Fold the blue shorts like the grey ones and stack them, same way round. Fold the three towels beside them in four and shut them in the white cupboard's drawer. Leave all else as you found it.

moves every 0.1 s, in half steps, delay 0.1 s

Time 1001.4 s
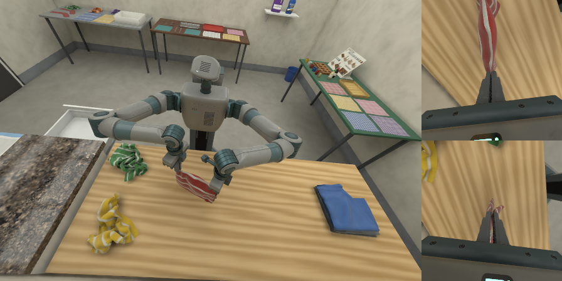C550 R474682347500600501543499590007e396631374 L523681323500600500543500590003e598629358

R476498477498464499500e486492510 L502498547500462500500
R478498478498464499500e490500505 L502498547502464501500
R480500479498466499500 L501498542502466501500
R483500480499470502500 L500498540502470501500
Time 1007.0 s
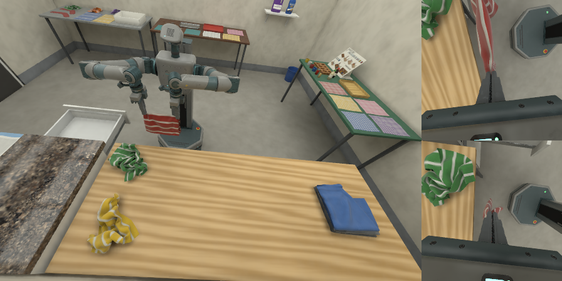C550 R405682448500600501509499600003e333632483 L460682444500600500509500600003e543625469

B494437500
B494433500
B493430500
B493428500
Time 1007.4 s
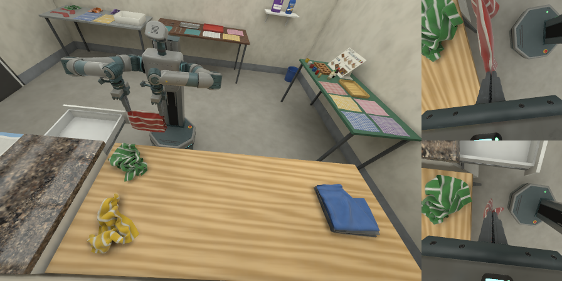C550 R378682453500600501509499600003e306632488 L432681449500600500509500600003e516625474

B493427500
B493426499
B492425499
B493425500
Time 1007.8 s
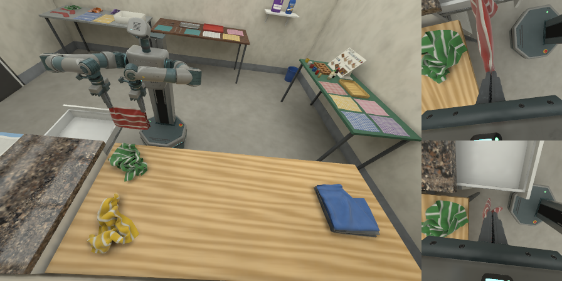C550 R347682459500600501509499600003e275632494 L401681454500600500509500600003e485625479

B493426500
B493427500
B493429499
B493431500
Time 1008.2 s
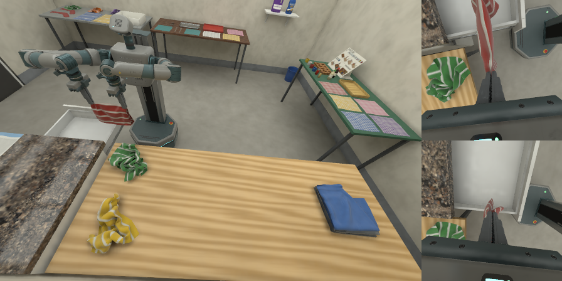C550 R315682465500600501509499600003e244632500 L370681460500600500509500600003e454625485

B494434500
B494438500
B495442499
B495446500
